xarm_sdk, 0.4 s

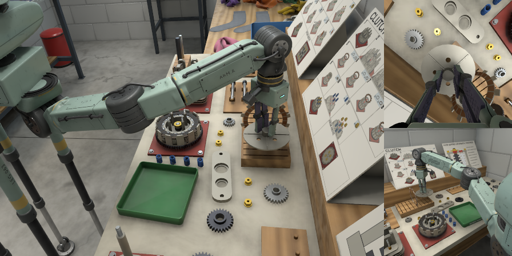R 875 16 122, 0 0 -100, -72 70 0, 24. Base. Camera 832 -716 691, -18 77 -61, 98 16 -9
arm.set_servo_cartesian([875.0, 15.7, 122.1, 180.0, 0.0, -134.1])
arm.set_gripper_position(173)
base.move(0.0, 0.0, 0.0)

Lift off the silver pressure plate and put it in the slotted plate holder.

arm.set_servo_cartesian([874.9, 16.1, 67.0, 179.8, 0.1, -134.2])
arm.set_gripper_position(2)
base.move(0.1, 0.1, 0.0)
